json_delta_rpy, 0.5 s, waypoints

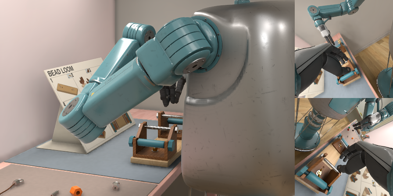R 453 -238 164, 18 7 -98, -38 93 0, 23, tips 15 28 124, 24 66 126, 6 66 125. L 318 -25 203, -17 -7 -98, -40 92 0, 23, tips 15 -28 125, 24 -66 126, 7 -66 125. Base. Camera -522 1023 471, 65 -74 -19, -75 -66 0

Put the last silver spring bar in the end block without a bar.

{"right": {"position": {"x": -6.9, "y": -30.1, "z": 26.1}, "thumb": {"thumb_x": 0.1, "thumb_y": -0.3, "thumb_z": 0.0}, "index": {"index_x": 0.0, "index_y": 0.1, "index_z": 0.0}, "middle": {"middle_x": 0.0, "middle_y": 0.1, "middle_z": 0.0}}, "left": {"position": {"x": 0.1, "y": -0.3, "z": 0.0}, "rotation": {"roll": 0.2, "pitch": -0.3, "yaw": -0.2}, "thumb": {"thumb_x": 0.2, "thumb_y": 0.0, "thumb_z": 0.0}, "index": {"index_x": 0.0, "index_y": -0.6, "index_z": 0.0}, "middle": {"middle_x": 0.0, "middle_y": -0.1, "middle_z": 0.0}}, "base": {"forward": 0.0, "left": -0.6, "turn_left": 0.0}}
